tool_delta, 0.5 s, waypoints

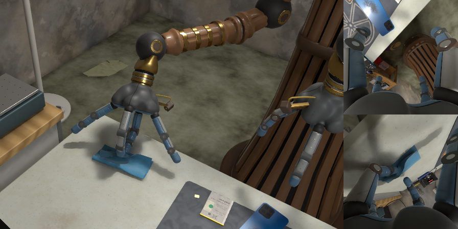R -49 694 655, -17 76 -62, -21 -64 -74, 31, tips 0 -26 179, 143 0 160, 0 25 179, -145 0 158. L 387 570 584, 0 100 0, -87 0 49, 195, tips 0 110 179, 110 0 179, 0 -110 179, -110 0 179. Camera 1479, 7 65 76, 99 -11 0

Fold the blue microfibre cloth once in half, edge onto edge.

R504486434511499500499t500501500i503500497m500501500r499500499 L500500500500500500500
